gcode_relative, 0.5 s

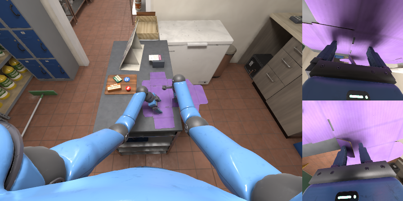R 652 -125 52, 10 -9 -99, 99 13 9, 38. L 590 -7 20, 8 -54 -84, 99 15 0, 93. Base. Camera 97 7 837, 55 6 -83, 10 -99 0

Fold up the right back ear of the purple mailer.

T1 G91 G1 X-49.0 Y-6.9 Z25.8 A3.3 B4.7 C0.5 S37.6
T2 G91 G1 X0.0 Y0.0 Z0.0 A0.0 B0.0 C0.0 S94.0
